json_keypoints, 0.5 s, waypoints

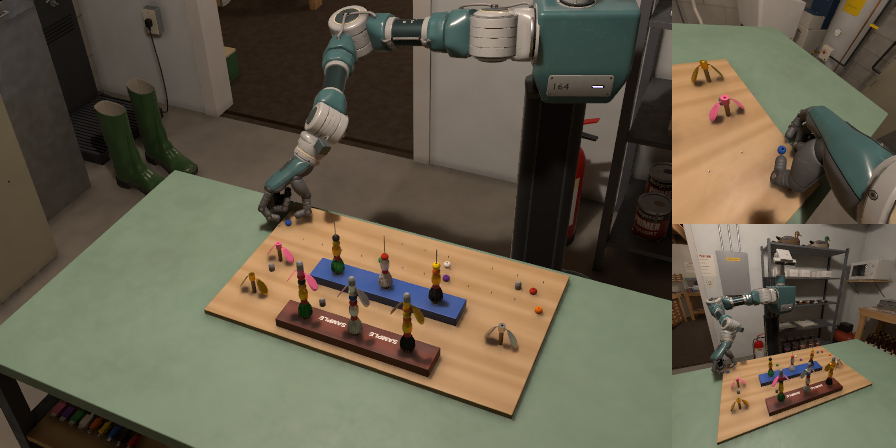R 370 -588 22, 35 9 -93, 25 -97 0, 17, tips 17 25 107, 17 69 108, 6 44 74, -10 40 66, -21 39 59. Base. Camera 1659 -248 1054, -77 -14 -62, -13 99 -6
{"arm": {"points": [328.3, -598.6, 134.4, 365.3, -570.2, 22.3, 374.6, -605.5, 22.4], "thumb": [16.9, 24.9, 106.5], "index": [17.1, 69.4, 107.5], "middle": [6.0, 43.5, 74.4], "ring": [-9.8, 40.1, 66.2], "little": [-21.4, 39.4, 59.4]}, "base": [0.0, 0.0, 0.000]}

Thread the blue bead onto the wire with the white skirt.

{"arm": {"points": [330.0, -599.2, 125.0, 367.3, -573.5, 12.9, 375.0, -602.8, 12.8], "thumb": [17.0, 29.9, 106.5], "index": [17.1, 64.4, 107.5], "middle": [6.0, 43.6, 74.6], "ring": [-9.9, 40.2, 65.9], "little": [-21.6, 39.9, 58.7]}, "base": [-0.2, -0.6, 0.000]}
